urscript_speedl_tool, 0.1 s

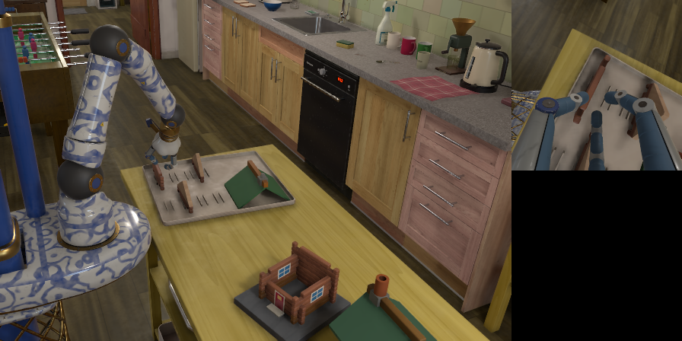R -286 806 1545, -24 85 46, 93 7 35, 28, tips 0 -22 146, 19 11 146, -19 11 147. Base. Camera 900, 2 47 88, 100 -4 0

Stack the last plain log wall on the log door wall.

speedl(in_tool([0.022, -0.017, 0.042, 0.00, 0.00, 0.00]), a=5)
rq_move(203)
set_thumb([0.000, 0.000, 0.000])
set_index([0.000, 0.000, 0.000])
set_middle([0.000, 0.000, 0.000])
set_base([0.000, 0.000, 0.00])
